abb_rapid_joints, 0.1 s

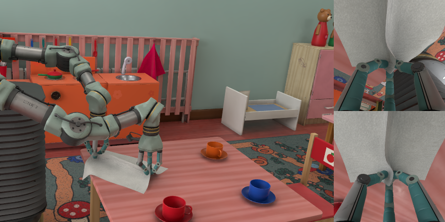R joints 59 21 -33 55 82 -126 44, 635 -303 488, 3 -4 -100, 98 20 2, 1, tips 0 -12 146, 8 5 147, -4 2 146. L joints 89 -10 -114 71 -105 81 -53, 470 -117 488, -3 2 -100, -32 -95 -1, 6, tips 0 13 144, 10 -5 143, -8 -3 142. Torso joints 19. Camera 160 -1449 1128, 40 87 -31, 92 -39 8
T_ROB_R: MoveAbsJ [58.7,21.2,-33.4,54.6,81.6,-125.6,44.4], vmax, fine, tool0;
T_ROB_R: g_MoveTo 1.2;
T_ROB_R: Set_thumb [0.0,-11.8,146.4];
T_ROB_R: Set_index [8.3,4.8,146.6];
T_ROB_R: Set_middle [-4.2,1.6,145.7];
T_ROB_L: MoveAbsJ [88.9,-9.7,-113.8,70.8,-105.2,81.3,-52.7], vmax, fine, tool0;
T_ROB_L: g_MoveTo 6.4;
T_ROB_L: Set_thumb [0.0,13.4,144.1];
T_ROB_L: Set_index [10.2,-5.4,143.1];
T_ROB_L: Set_middle [-8.0,-3.4,142.1];
Set_torso [18.8];

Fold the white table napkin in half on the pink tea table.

T_ROB_R: MoveAbsJ [61.6,22.8,-32.5,59.5,91.2,-137.7,55.6], vmax, fine, tool0;
T_ROB_R: g_MoveTo 1.0;
T_ROB_R: Set_thumb [0.0,1.0,139.9];
T_ROB_R: Set_index [-7.9,-4.6,136.2];
T_ROB_R: Set_middle [12.5,-7.2,135.2];
T_ROB_L: MoveAbsJ [94.7,-8.1,-111.6,74.6,-102.5,84.7,-55.4], vmax, fine, tool0;
T_ROB_L: g_MoveTo 0.0;
T_ROB_L: Set_thumb [0.0,5.9,140.4];
T_ROB_L: Set_index [-0.4,0.0,137.9];
T_ROB_L: Set_middle [-0.1,0.5,137.6];
